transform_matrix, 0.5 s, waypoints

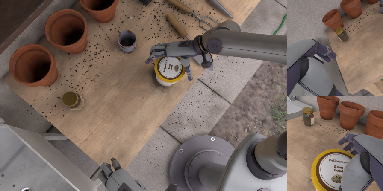R 527 -280 95, -2 42 -91, 100 2 -1, 106, tips 18 -30 126, 31 138 120, 5 134 125, -19 131 124. L 503 114 213, 0 0 -100, -97 23 0, 106, tips 17 12 136, 28 -115 137, 6 -116 138, -18 -116 134. Camera 499 6 975, 8 -18 -98, -91 -42 0
right matrix: -0.019 1.000 -0.016 0.527 0.907 0.024 0.421 -0.280 0.422 -0.007 -0.907 0.095; gripper: 0.106; thumb: 0.018 -0.030 0.126; index: 0.031 0.138 0.120; middle: 0.005 0.134 0.125; ring: -0.019 0.131 0.124
left matrix: -0.225 -0.974 0.000 0.503 -0.974 0.225 0.000 0.114 0.000 0.000 -1.000 0.213; gripper: 0.106; thumb: 0.017 0.012 0.136; index: 0.028 -0.115 0.137; middle: 0.006 -0.116 0.138; ring: -0.018 -0.116 0.134

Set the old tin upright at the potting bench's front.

right matrix: -0.011 1.000 -0.012 0.534 0.907 0.015 0.421 -0.302 0.422 -0.006 -0.907 0.139; thumb: 0.016 -0.027 0.127; index: 0.030 0.133 0.126; middle: 0.005 0.130 0.129
